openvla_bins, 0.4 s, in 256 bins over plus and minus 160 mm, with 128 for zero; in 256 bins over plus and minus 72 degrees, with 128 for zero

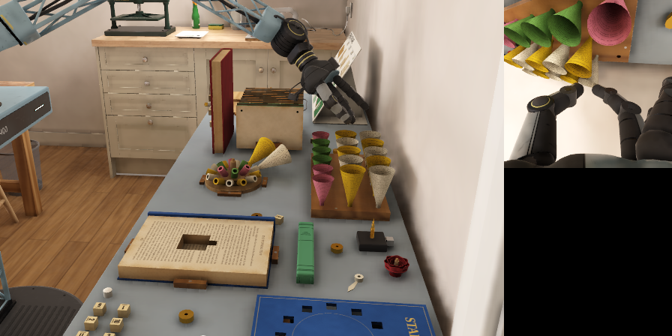R 256 -140 1396, 55 81 -20, 45 -9 89, 14, tips 0 -20 176, 30 125 157, 0 17 178, -30 125 157. Base. Camera 1379, 0 -92 -38

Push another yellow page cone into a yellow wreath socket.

132 134 130 125 135 121 24 128 128 128 128 128 128 128 128 128 128 128 128 128 128 128
